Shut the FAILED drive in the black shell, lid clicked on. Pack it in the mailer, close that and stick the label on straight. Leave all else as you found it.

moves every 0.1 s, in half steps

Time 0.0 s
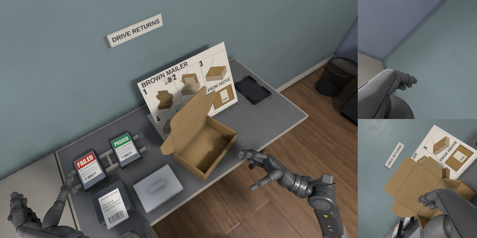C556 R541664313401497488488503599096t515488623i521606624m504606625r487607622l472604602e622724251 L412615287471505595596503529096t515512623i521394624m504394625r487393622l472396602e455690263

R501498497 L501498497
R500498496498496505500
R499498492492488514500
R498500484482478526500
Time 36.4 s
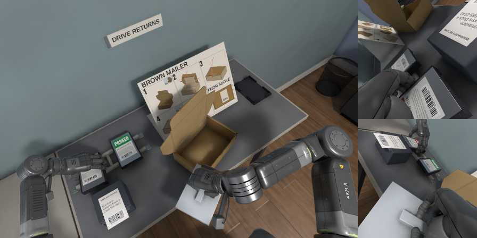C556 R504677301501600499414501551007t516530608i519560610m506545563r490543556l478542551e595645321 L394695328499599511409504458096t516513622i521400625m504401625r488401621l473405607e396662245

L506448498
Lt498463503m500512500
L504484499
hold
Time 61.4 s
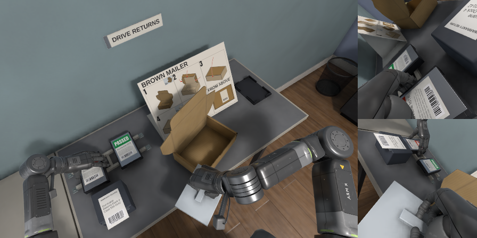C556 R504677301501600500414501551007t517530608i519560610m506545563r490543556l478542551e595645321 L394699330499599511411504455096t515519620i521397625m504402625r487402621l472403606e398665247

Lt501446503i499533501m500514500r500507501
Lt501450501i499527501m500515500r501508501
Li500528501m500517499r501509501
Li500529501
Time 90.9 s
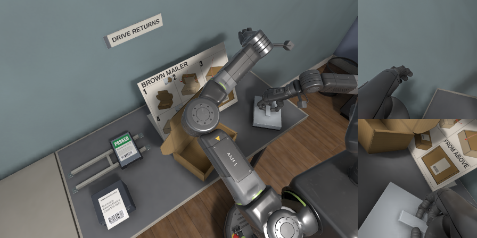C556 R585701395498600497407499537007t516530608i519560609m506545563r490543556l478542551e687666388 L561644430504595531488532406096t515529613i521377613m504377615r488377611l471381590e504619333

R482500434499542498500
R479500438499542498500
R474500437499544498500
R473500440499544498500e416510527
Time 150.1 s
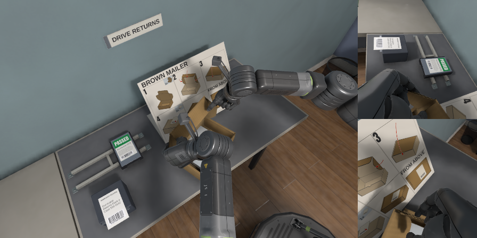C556 R519659374441580494556546569017t515525624i515570625m507543574r490541566l479539559e609630360 L482659337486569571582467547015t514472623i516427625m507457568r490459561l478460555e513629237

Lt502489497i502520495m500499498r500499497
Ri501496500 Lt501497500i500514497m500499498l500499498
L508496504500500500500t501503501i500510498m500499498r500499497l500500498
L513498506497492497500t501506502i500507499l500500498
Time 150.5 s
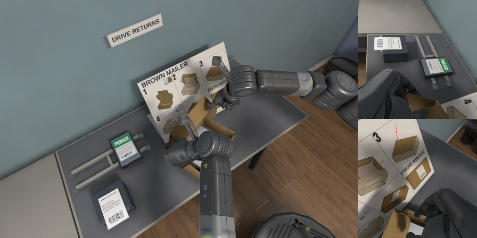C556 R519659374441580494556546569017t515525624i515570626m507543574r490541566l479539559e609630360 L482659337486569571581467548011t515468622i516428625m507456564r490458557l478459552e513629237

L519498510496486495500t501507502i500505499l500500499
Ri500496499 L521498511495482493500t501507501i500504499m500500502r500500501l500500501
L521498509495482491500t501505501i500504499m500500503r500501503l501501502
L520498507494482489500t501504501i500505500m500500504r500501503l501501503
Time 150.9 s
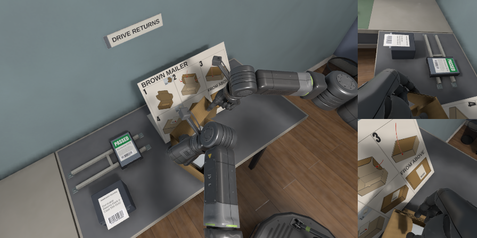C556 R519659374441580494556546569016t515525624i515569625m507543574r490541566l479539559e609630360 L484659338481572566573466559020t514475624i516424626m507456566r490458559l479460553e515628243

L518498508494486489500t501501500i500508499m499500504r500501503l501501503
L517498506495490487500t502489498i501519496
L515498507496494484500t503476493i503530491m499500500r499500500l500499500
L515496507495496481500t503473490i504532488m500500497r500499498l500499498
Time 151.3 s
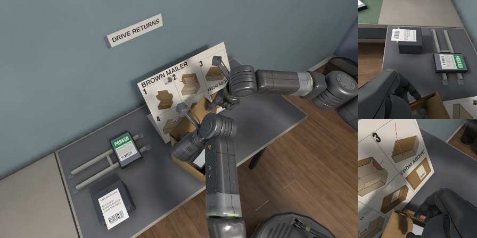C556 R519659374441580494556546569016t515525624i515568625m507543574r490541566l479539559e609630360 L487659339484576563566461564000t516463621i517440623m506456568r490459561l479460555e517627248

L514496508495496481500t502484494i503519493r500499497
Ri500498500 L517494511495498481500t500496500i501511497m501500497l500499498
L517494511496500482500t500502502i501506499m500499497r500499497l500499498
Ri500498500 L517494511499502485500t500506503i500503500l500499498
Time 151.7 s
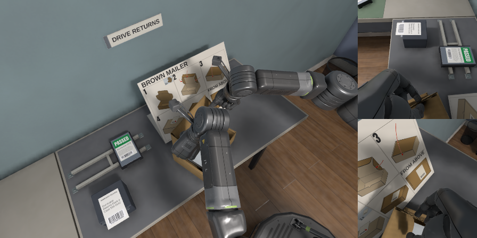C556 R519658374441580494556546569017t515524624i515570626m507543574r490541566l479539559e609630360 L488659339492580560559456567000t516459620i516440623m506456564r490457557l478458552e520627252

L514496510498502490500t500508502i500501500
Lt499513504i498493502m500501511r500502509l501503508
Lt499513503i498491502l501503508
L508500505502500499500i499492501
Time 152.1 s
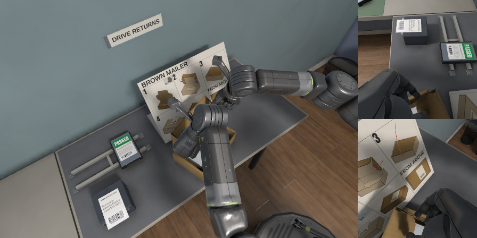C556 R519658374441580494556546569017t515524624i515570626m507543574r490541566l479539559e609630360 L490659340495581559558454567015t515473624i515429626m506457573r490459565l479461559e521627254

Ri500496499
Lt500502500
R501498497 L501498497i500502500
Li500503500
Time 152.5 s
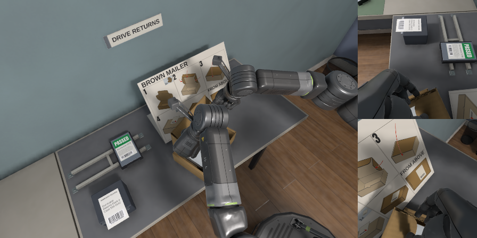C556 R519659375441580494556546569017t515524624i515569625m507543574r490541566l479539559e609630360 L490659340495580560558454567020t514476625i515426626m506456574r490459566l479461559e521627254

Ri501497499 Li500504500
Li500505499
Lt501500500i500505499
Li500505499
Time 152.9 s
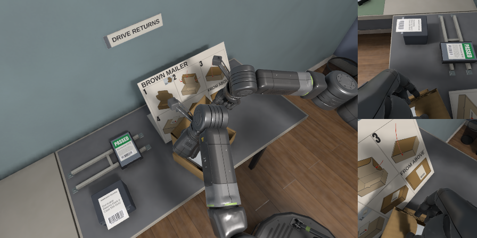C556 R519659374441580494556546569017t515524624i515570625m507543574r490541566l479539559e609630360 L490659340495580560558454567020t515477625i515428626m506456574r490459566l479461559e520627253

Rt500499500i500497500 Lt501500499i500505499
R505498496496498501500 L506500498501502502500t501499499i500505499
R509500495493496505500t500498500i500498500 L511502494503504501500t501500499
R514504491484494508500t500496500i500501500 L519506489504508505500
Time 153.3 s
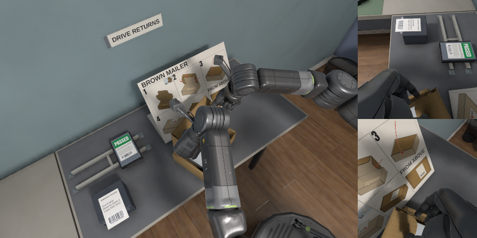C556 R520659374439579490554550568019t515523625i515570625m507543574r490541566l479539559e610630362 L491659339496579561559453566020t515477624i515429625m506456574r490459566l479461559e520627252

R518508487475490514500t500499500i499499500 L528512483507514506500t501502500i501503499
R523510483470488516500t500495500i499504500 L535516478509518507500
R525512482468486518500t500499500i500500499 L536518478510518509500t500501501
R525514480467486519500t500494500i500505499 L538524475509518514500
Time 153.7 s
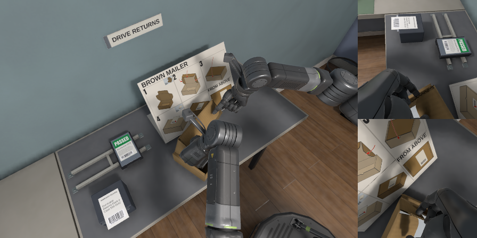C556 R524660370433568470542568560025t515519625i515576625m507543574r490541566l479539559e618636369 L497662335497575566569454556022t516479624i515427625m506456574r490459566l479461559e515630243

R527518481464486518500t500499500i501500500 L540532474511516517500
R528522479465488515500t500494500i500505500 L540540474513514523500t499500500
R527526481466490513500t500490500i500509500 L538544475514512527500e484522459
R523532483471494509500t500490500i500509500 L534548477515508529500e489522470
